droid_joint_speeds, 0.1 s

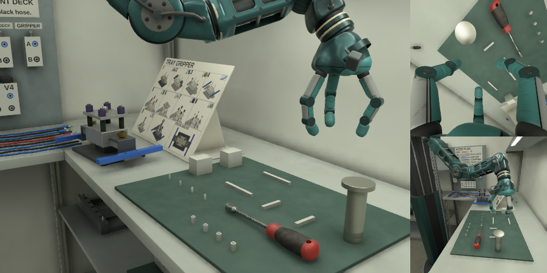R joints 9 41 66 -27 -78 -136, 628 -132 198, 0 1 -100, -59 81 1, 75, tips 0 -46 153, 39 23 153, -39 23 153. Torso joints 844. Base. Camera 197 -730 361, 29 92 -26, 95 -30 0

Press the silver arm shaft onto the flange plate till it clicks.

[0.34, 0.12, -0.50, 0.01, 0.41, 0.14, 0.49, 0.000, 0.000, 0.000, 0.000, 0.000, 0.000, 0.000, 0.000, 0.000, 0.000, 0.000, 0.000, 0.00]
